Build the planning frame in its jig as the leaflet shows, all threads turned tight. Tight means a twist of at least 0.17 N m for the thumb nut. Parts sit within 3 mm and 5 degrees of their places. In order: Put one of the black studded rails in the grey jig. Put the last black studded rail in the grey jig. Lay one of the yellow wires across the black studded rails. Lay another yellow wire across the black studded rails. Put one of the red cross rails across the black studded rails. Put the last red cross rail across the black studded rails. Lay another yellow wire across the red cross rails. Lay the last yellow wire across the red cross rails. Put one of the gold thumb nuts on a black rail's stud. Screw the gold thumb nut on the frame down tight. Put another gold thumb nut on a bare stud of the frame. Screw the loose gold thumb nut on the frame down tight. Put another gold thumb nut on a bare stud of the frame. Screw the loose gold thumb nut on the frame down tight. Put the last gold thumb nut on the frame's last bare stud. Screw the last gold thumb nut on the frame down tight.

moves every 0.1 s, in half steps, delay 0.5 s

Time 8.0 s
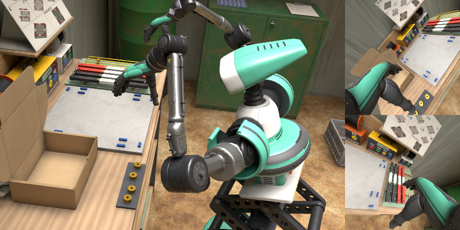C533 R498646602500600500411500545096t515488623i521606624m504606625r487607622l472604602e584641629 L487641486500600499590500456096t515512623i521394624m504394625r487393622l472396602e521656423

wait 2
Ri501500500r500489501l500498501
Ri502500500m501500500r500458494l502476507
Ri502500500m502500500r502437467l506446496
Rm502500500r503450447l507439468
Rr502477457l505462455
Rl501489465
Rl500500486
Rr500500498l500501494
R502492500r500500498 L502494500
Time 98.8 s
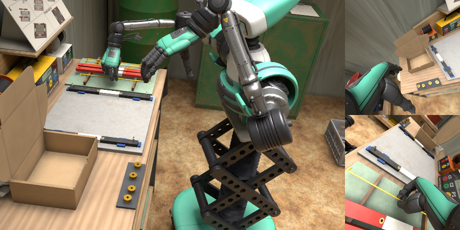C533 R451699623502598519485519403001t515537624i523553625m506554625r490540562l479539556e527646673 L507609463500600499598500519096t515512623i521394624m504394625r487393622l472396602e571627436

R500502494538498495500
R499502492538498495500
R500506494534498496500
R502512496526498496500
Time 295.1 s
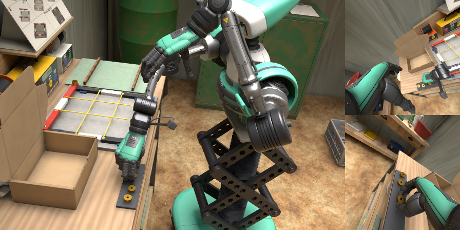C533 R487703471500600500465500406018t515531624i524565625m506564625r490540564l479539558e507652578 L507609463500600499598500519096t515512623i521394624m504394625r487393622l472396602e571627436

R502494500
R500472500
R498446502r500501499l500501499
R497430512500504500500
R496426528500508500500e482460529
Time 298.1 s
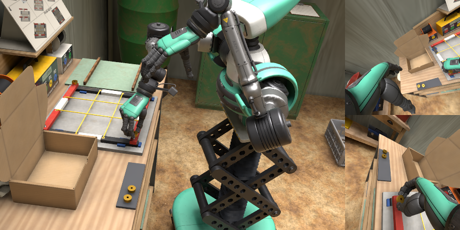C533 R484692512500600500438500422017t515532624i524564625m506563625r490542556l478541551e497643617 L507609463500600499598500519096t515512623i521394624m504394625r487393622l472396602e571627436

R500504500
hold
hold
hold
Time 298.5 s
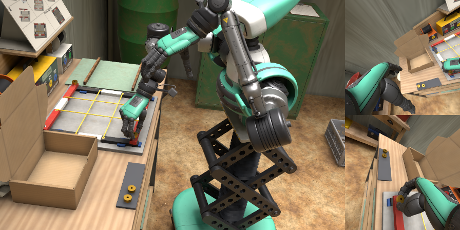C533 R484693512500600500438500422017t515532624i524564625m506564625r490542556l478541551e497644617 L507609463500600499598500519096t515512623i521394624m504394625r487393622l472396602e571627436

R500500500498506500500t502512496i499495499r500501499
R500500500500520500500
R500502500500556500500
R500502498500592500500e501490436
R500500496500610500500
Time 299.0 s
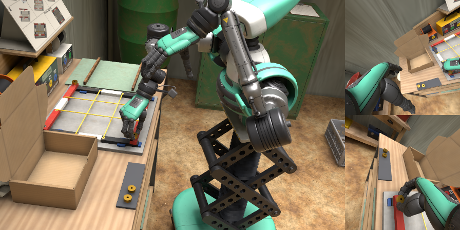C533 R484694512500600500438500422017t514532624i524564625m506564625r490542556l478541551e497644617 L507609463500600499598500519096t515512623i521394624m504394625r487393622l472396602e571627436

R500500496502614500500
R500500498502614500500e524508394
R500500498502614500500e532496395
R500500498502614502500e539484399
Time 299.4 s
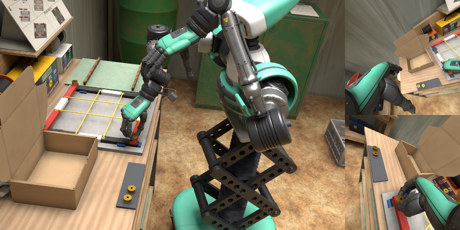C533 R484694512500600499418500443017t515532624i524564625m506563625r490543556l478541551e497644614 L507609463500600499598500519096t515512623i521394624m504394625r487393622l472396602e571627436

R500500498502606502500e542482411
R500500498502566500500
R500500500500524500500
hold
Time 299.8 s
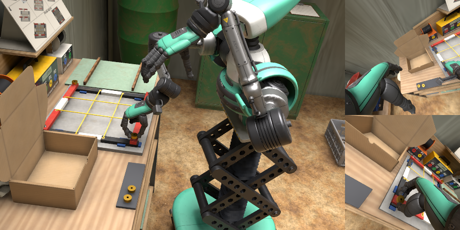C533 R484694511500600499403501523017t514531624i524563625m506563625r490543556l478541551e500644594 L507609463500600499598500519096t515512623i521394624m504394625r487393622l472396602e571627436

hold
R498500500500498500500t503509497i500497499m500495498
R498500500500496500500t501503499i500499499m500498499
R500500500500492500500t500499500i500501500m500501500
